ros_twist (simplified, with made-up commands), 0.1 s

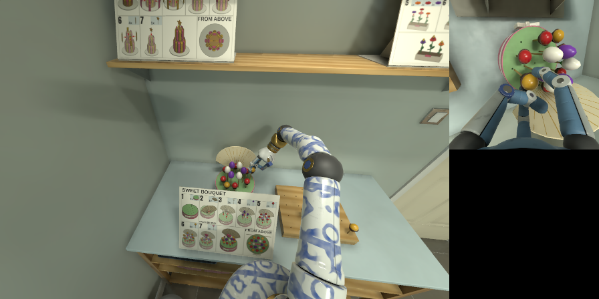R 627 77 994, -18 46 -87, 59 76 28, 36, tips 0 28 103, 22 11 151, -22 11 151. Base. Camera 25 162 1628, 76 10 -64, 12 -99 0

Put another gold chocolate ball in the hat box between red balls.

twist: {linear: {x: 0.001, y: -0.002, z: -0.028}, angular: {x: 0.00, y: 0.00, z: 0.00}}
gripper: {position: 0.021}
thumb: {thumb_x: 0.000, thumb_y: 0.000, thumb_z: 0.000}
index: {index_x: 0.000, index_y: 0.000, index_z: 0.000}
middle: {middle_x: 0.000, middle_y: 0.000, middle_z: 0.000}
cmd_vel: {linear: {x: 0.000, y: 0.000}, angular: {z: 0.00}}
